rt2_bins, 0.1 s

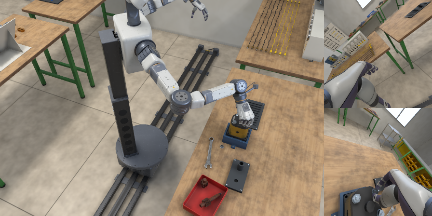R 476 -635 182, 1 0 -100, 9 -100 0, 4, tips 15 33 124, 16 60 125, 7 45 63, -10 43 56, -22 42 51. L 646 425 217, 0 0 -100, -76 65 0, 96, tips 15 10 123, 21 -103 125, 4 -104 126, -13 -104 122, -29 -103 103. Base. Camera -216 -1457 1372, 19 66 -73, 95 -30 -3

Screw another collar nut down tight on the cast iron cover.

0 128 129 128 127 127 83 255 129 127 128 128 128 128 128 128 128 128 128 128 128 128 128 128 128 128 128 128 128 0 128 128 128 128 128 128 128 128 128 128 128 128 128 128 128 128 128 128
